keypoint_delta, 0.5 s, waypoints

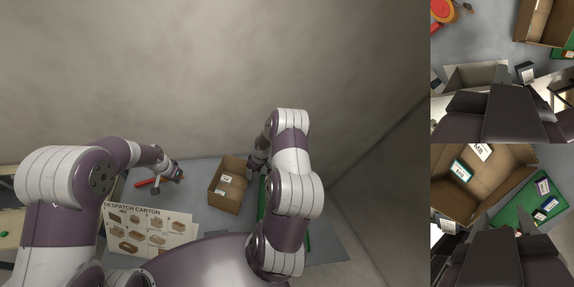R 200 717 459, -1 100 -1, 81 2 59, 62. L -164 614 357, 18 97 17, 92 -11 -38, 0. Base. Camera 961, 0 73 68, 100 0 0

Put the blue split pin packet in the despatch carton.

R682552516481501542521500462 L501500500503500498495500502 B500500500
